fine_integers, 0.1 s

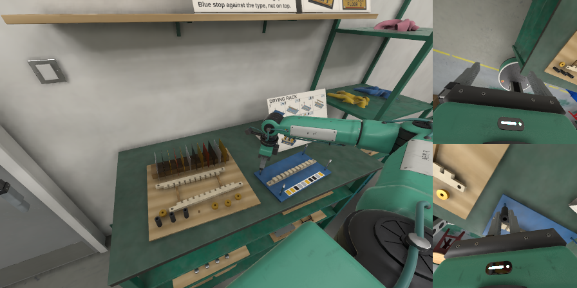R 472 -508 87, 0 1 -100, 58 -82 -1, 17. L 553 288 264, 0 0 -100, 0 -100 0, 110. Base. Head -32 38. Camera 127 -46 625, 67 -41 -62, -53 -85 0
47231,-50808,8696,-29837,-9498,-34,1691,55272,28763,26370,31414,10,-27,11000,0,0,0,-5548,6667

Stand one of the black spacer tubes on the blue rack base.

47242,-50811,6079,-29844,-9502,-59,761,55284,28737,26372,31409,10,-16,11000,1,-2,-2,-5540,6666
